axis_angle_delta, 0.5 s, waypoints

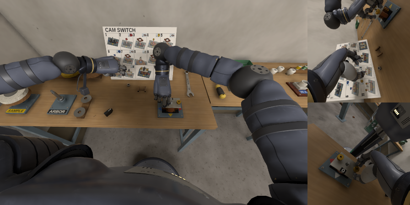R 435 41 948, -1 1 -100, -95 -31 1, 29, tips 15 25 124, 23 68 125, 6 69 125, -10 40 66, -22 39 60. L 498 301 1012, 57 10 -82, -40 90 -16, 29, tips 15 -24 125, 24 -68 125, 7 -69 125, -10 -40 66, -21 -39 59. Head 14 56. Camera 119 18 1396, 54 13 -83, 24 -97 0

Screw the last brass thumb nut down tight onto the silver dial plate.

right position: 0.1 -0.1 -0.6; rotation: -0.05 -0.05 -1.00 12.4; gripper: 1.7; thumb: 0.0 0.4 0.0; index: 0.0 -0.5 0.0; middle: 0.0 -0.9 0.0; ring: 0.0 0.0 0.1; little: 0.1 0.0 0.0
left position: 0.0 -0.1 0.0; rotation: 0.75 0.62 -0.22 0.1; gripper: 2.9; thumb: 0.0 0.0 0.0; index: -0.1 -0.1 0.0; middle: 0.0 0.0 0.1; ring: 0.0 0.0 0.0; little: 0.0 0.0 0.0
head: -0.1 0.0
